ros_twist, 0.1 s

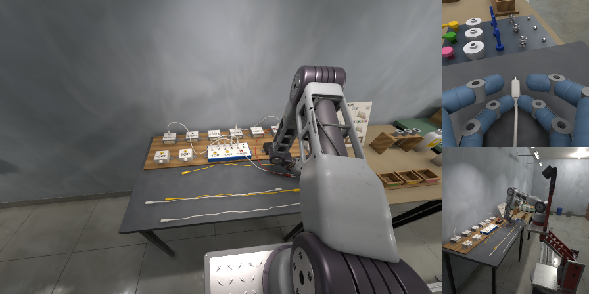R 645 -354 27, -19 -85 -50, -98 22 0, 22, tips 18 -19 131, 18 19 130, -18 10 146, -18 -9 146. Base. Head -6 45. Camera 231 182 692, 71 -7 -70, -10 -100 0

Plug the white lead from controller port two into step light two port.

twist: {linear: {x: 0.000, y: 0.000, z: 0.000}, angular: {x: 0.00, y: 0.00, z: 0.00}}
gripper: {position: 0.022}
thumb: {thumb_x: 0.000, thumb_y: 0.000, thumb_z: 0.000}
index: {index_x: 0.000, index_y: 0.000, index_z: 0.000}
middle: {middle_x: 0.000, middle_y: 0.000, middle_z: 0.000}
ring: {ring_x: 0.000, ring_y: 0.000, ring_z: 0.000}
cmd_vel: {linear: {x: 0.000, y: 0.000}, angular: {z: 0.00}}
head: {pan: 0.00, tilt: 0.00}
